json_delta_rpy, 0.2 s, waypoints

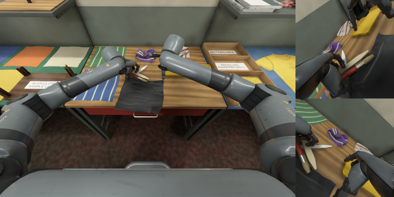R 640 -92 854, -8 1 -100, 99 -7 -9, 71, tips 17 -13 122, 29 105 124, 6 44 75, -13 40 67. L 665 99 797, 1 -1 -100, -86 51 -1, 26, tips 17 -17 107, 27 -75 109, 6 -44 75, -13 -40 67. Base. Head 0 55. Camera 121 0 1305, 57 0 -82, 0 -100 0

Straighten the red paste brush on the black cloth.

{"right": {"position": {"x": 0.7, "y": 0.0, "z": -0.6}, "rotation": {"roll": 0.0, "pitch": 0.1, "yaw": 0.0}, "thumb": {"thumb_x": 0.2, "thumb_y": -0.4, "thumb_z": -0.2}, "index": {"index_x": 0.2, "index_y": 0.3, "index_z": 0.2}, "middle": {"middle_x": 0.0, "middle_y": -0.6, "middle_z": -0.3}, "ring": {"ring_x": 0.2, "ring_y": -0.1, "ring_z": 0.6}}, "left": {"position": {"x": 6.1, "y": -3.9, "z": -4.2}, "rotation": {"roll": 0.2, "pitch": 0.3, "yaw": 0.0}, "grip": 0.28, "thumb": {"thumb_x": 0.1, "thumb_y": 0.2, "thumb_z": 0.0}, "index": {"index_x": 0.1, "index_y": -2.7, "index_z": 1.8}, "middle": {"middle_x": 0.0, "middle_y": 0.0, "middle_z": 0.1}, "ring": {"ring_x": 0.0, "ring_y": 0.0, "ring_z": 0.1}}, "base": {"forward": 0.3, "left": 0.0, "turn_left": 0.0}, "head": {"pan": 0.2, "tilt": 0.1}}
